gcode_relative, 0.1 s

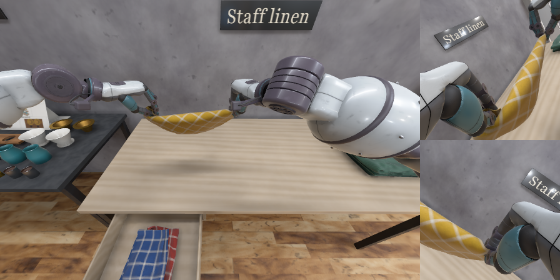R 652 -90 1208, 41 8 -91, 89 19 42, 0, tips 20 55 152, 31 65 156, 4 59 154. L 683 226 1189, 29 -30 -91, -65 64 -42, 0, tips 21 -54 151, 30 -67 155, 6 -68 155. Base. Head 0 40. Camera 199 0 1457, 77 0 -64, 0 -100 0

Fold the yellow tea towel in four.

T1 G91 G1 X-0.1 Y1.2 Z6.0 A0.0 B0.2 C0.5 S0.0
T2 G91 G1 X-0.5 Y-1.0 Z-0.5 A0.0 B0.0 C-0.2 S0.0
